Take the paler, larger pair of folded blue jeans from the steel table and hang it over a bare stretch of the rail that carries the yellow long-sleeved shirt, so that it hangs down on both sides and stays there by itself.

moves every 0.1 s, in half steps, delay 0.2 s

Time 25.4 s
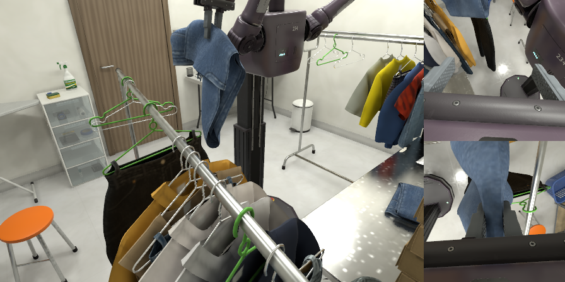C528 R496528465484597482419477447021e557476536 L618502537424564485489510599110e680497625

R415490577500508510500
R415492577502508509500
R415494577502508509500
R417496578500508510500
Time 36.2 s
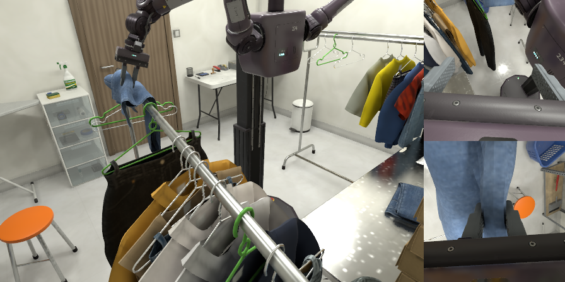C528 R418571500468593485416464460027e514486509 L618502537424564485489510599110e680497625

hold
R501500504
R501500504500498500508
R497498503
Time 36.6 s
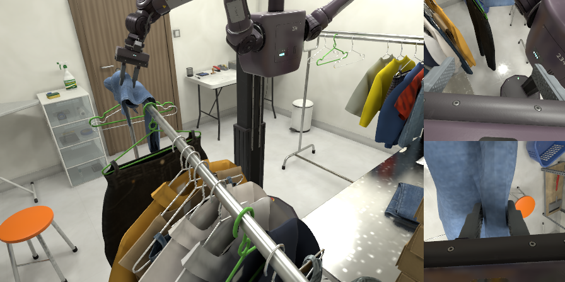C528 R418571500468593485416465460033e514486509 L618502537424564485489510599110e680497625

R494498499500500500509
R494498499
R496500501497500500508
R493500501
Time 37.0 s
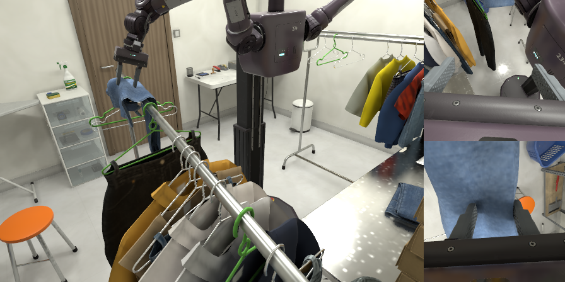C528 R417570500468594486416465459050e513486509 L618502537424564485489510599110e680497625

R493502501500500500511
R494500502
R497502503500500500510
R494500502
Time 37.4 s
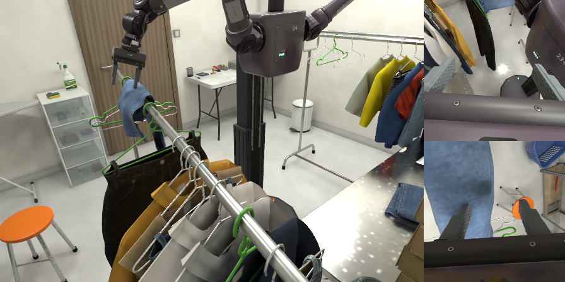C528 R415570499468594485416465459068e512486510 L618502537424564485489510599110e680497625

R494502502500502500511
R493502501
R496504501499500498510
R492502499
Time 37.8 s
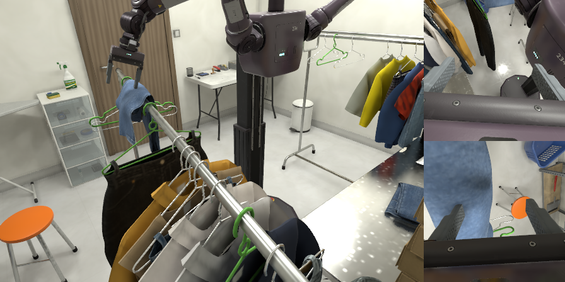C528 R414569498467593485416464460088e511486510 L618502537424564485489510599110e680497625

R493506501500500500505
R493504501
R493504501
R492504499
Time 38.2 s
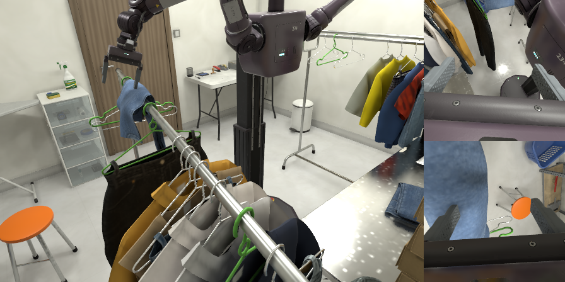C528 R412569498468594485416465459102e509486510 L618502537424564485489510599110e680497625

R493504501
hold
hold
hold
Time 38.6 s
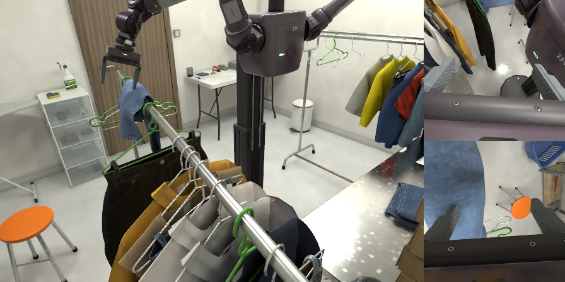C528 R411569497468594485416465459102e507487510 L618502537424564485489510599110e680497625

hold
hold
hold
hold
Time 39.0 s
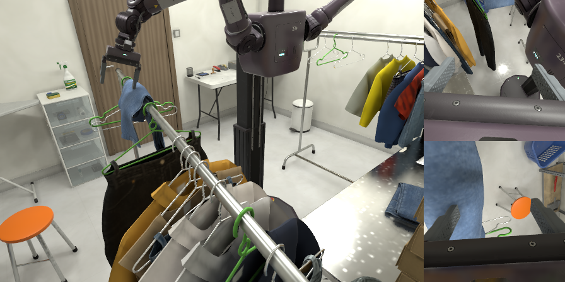C528 R411569497468594485416465459102e508487510 L618502537424564485489510599110e680497625

hold
hold
hold
hold
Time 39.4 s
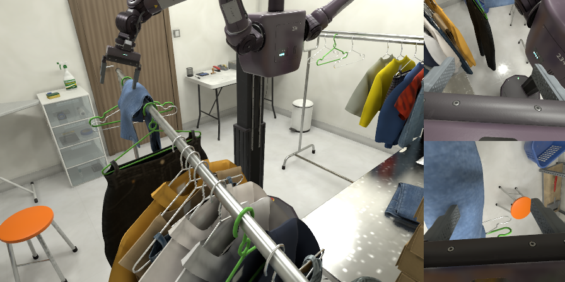C528 R411569497468594485416465460102e508487510 L618502537424564485489510599110e680497625

hold
hold
hold
hold
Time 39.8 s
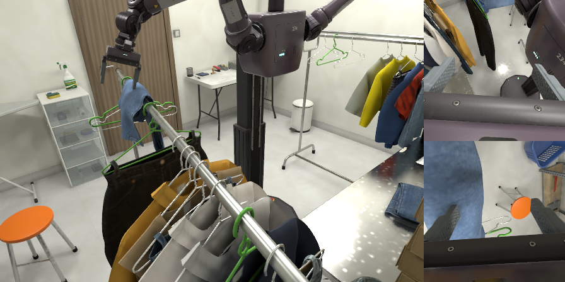C528 R411569497468594485416465460102e508487510 L618502537424564485489510599110e680497625

hold
hold
hold
hold
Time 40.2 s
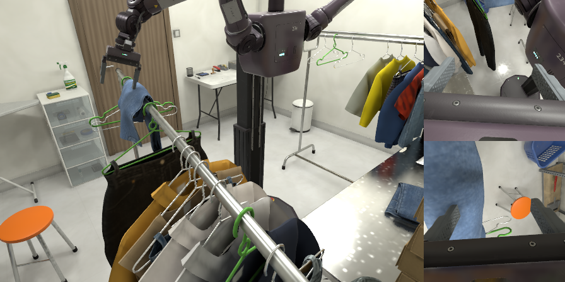C528 R411569497468594485416465460102e508487510 L618502537424564485489510599110e680497625

hold
hold
hold
hold
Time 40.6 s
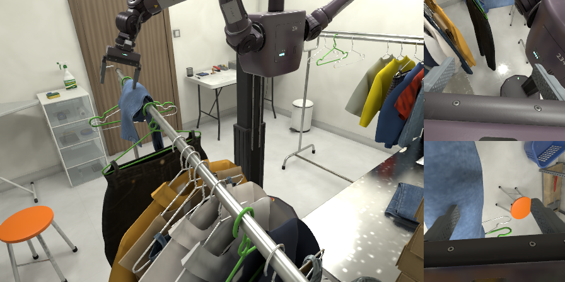C528 R411569497468594485416465460102e508487510 L618502537424564485489510599110e680497625

hold
hold
hold
hold
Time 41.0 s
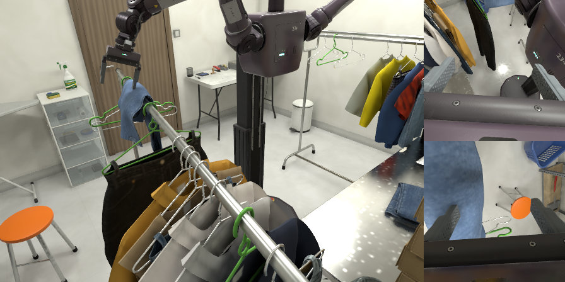C528 R411569497468594485416465460102e508487510 L618502537424564485489510599110e680497625

hold
hold
hold
hold
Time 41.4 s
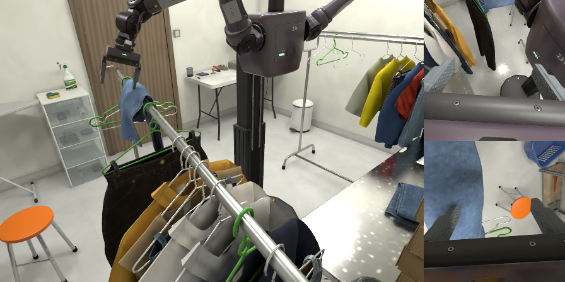C528 R411569497468594485416465460102e508487510 L618502537424564485489510599110e680497625

hold
hold
hold
R498498504
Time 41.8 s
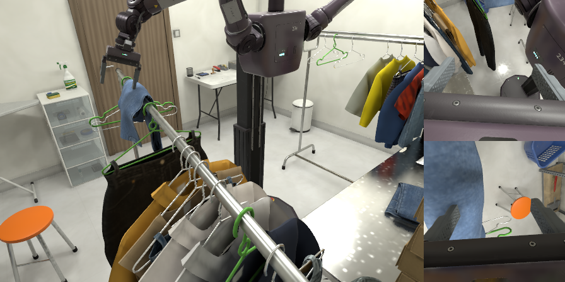C528 R411569497468594485416465460102e508487510 L618502537424564485489510599110e680497625

R497496503
R496494501
R493488501
R493480501
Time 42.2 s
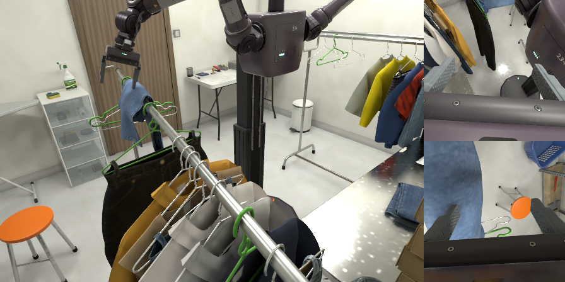C528 R410569497468594485416465460102e507487511 L618502537424564485489510599110e680497625

R497472503
R502458506
R508446507
R515436509
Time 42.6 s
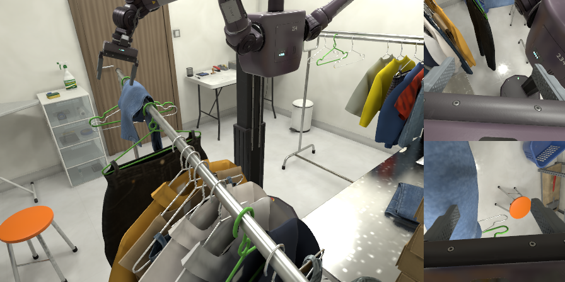C528 R409564496468593485416464460102e507486512 L618502537424564485489510599110e680497625

R519430513
R523428515
R523426515
R521434514
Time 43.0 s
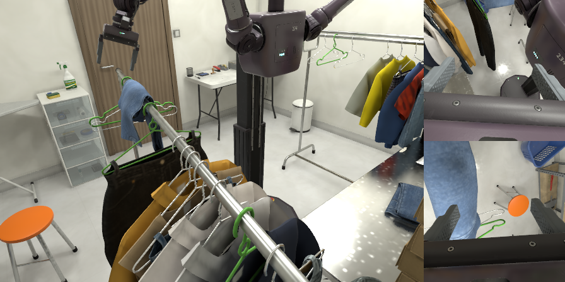C528 R413550498467593485416464460102e511482516 L618502537424564485489510599110e680497625

R519444513
R513460510
R508474507
R502488506
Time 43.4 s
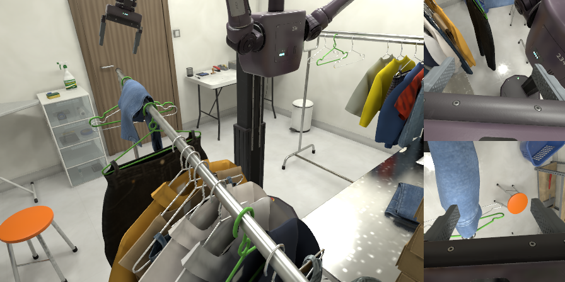C528 R417536500467593485416464460102e516478521 L618502537424564485489510599110e680497625

hold
R501498504
hold
hold
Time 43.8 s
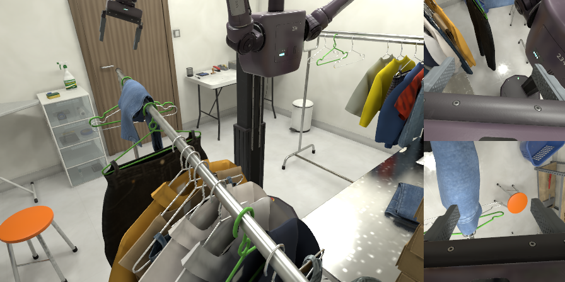C528 R417534500468593485416464460102e517477522 L618502537424564485489510599110e680497625

hold
hold
hold
hold
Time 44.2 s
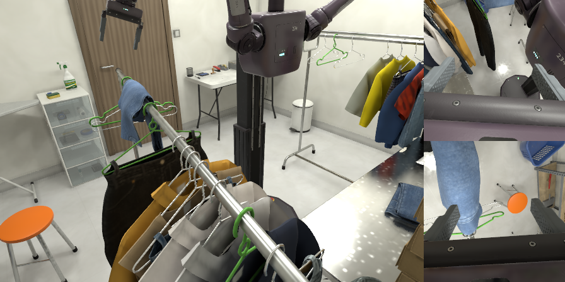C528 R418534500467593485416464460102e517477522 L618502537424564485489510599110e680497625

hold
hold
hold
hold
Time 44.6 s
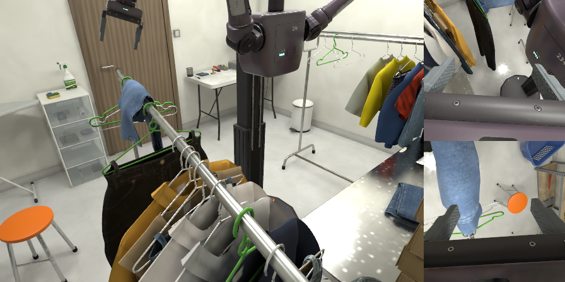C528 R418534500467593485416464460102e517477522 L618502537424564485489510599110e680497625

hold
hold
hold
hold
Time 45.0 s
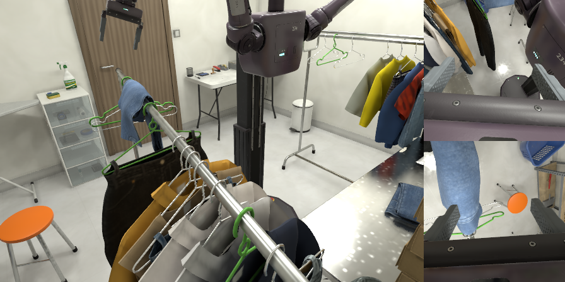C528 R418534500467593485416464460102e517477522 L618502537424564485489510599110e680497625

done
